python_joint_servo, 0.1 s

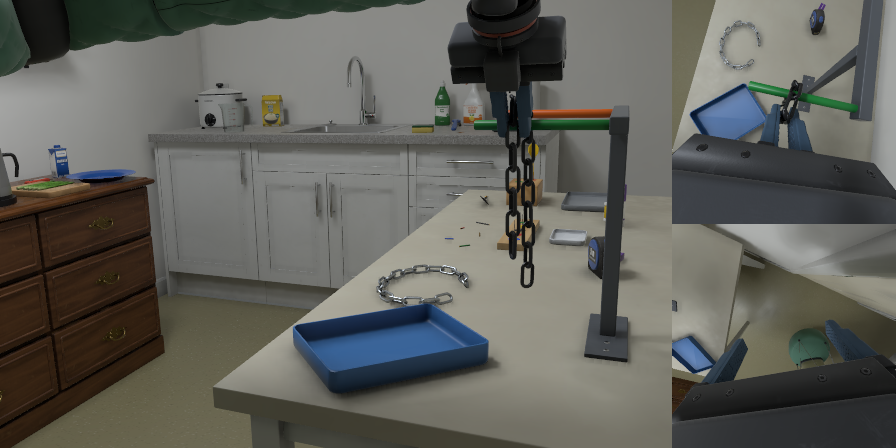R joints 113 8 -95 67 -68 96 -120, 859 140 1198, 0 0 -100, 0 -100 0, 110. L joints 130 69 -122 101 69 -88 84, 792 629 1114, 33 47 -82, 82 -57 0, 12. Torso joints 582. Camera 446 -67 1173, 19 96 -22, 98 -20 -3
right.servo_j([1.978, 0.132, -1.666, 1.176, -1.189, 1.683, -2.094])
right.gripper.move(0.110)
left.servo_j([2.267, 1.199, -2.135, 1.767, 1.205, -1.539, 1.461])
left.gripper.move(0.012)
torso.move(0.582)

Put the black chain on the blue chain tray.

left.servo_j([2.313, 1.231, -2.127, 1.777, 1.212, -1.578, 1.420])
left.gripper.move(0.000)
